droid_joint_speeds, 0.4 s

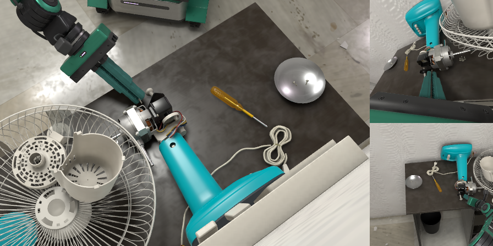R joints 14 56 23 82 -35 18 -11, 1042 193 33, 33 76 -56, 55 -64 -54, 5. Camera 1404 372 901, -34 -6 -94, -17 98 0

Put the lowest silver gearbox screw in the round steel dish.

[-0.03, -0.19, -0.02, 0.08, 0.06, 0.10, 0.05, 1.00]
